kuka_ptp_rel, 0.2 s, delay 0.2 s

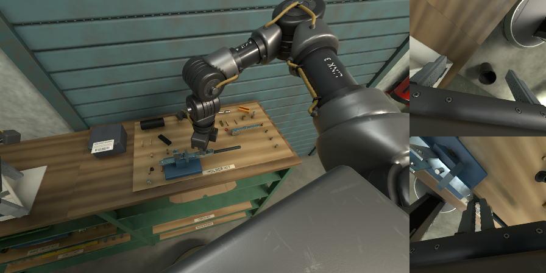R joints 104 28 -112 122 -71 2 136, 437 -191 96, 0 0 -100, 73 -68 0, 10. L joints 126 40 -127 118 -67 18 -94, 469 303 191, 0 0 -100, -97 -23 0, 110. Torso joints 751. Base. Head -27 50. Camera 119 -35 593, 57 -29 -76, -45 -89 0

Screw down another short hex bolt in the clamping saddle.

R: PTP_REL {A1 0.12, A2 0.05, A3 -0.18, A4 0.18, A5 0.10, A6 -0.06, A7 -18.04}
R: GRIP(25.0)
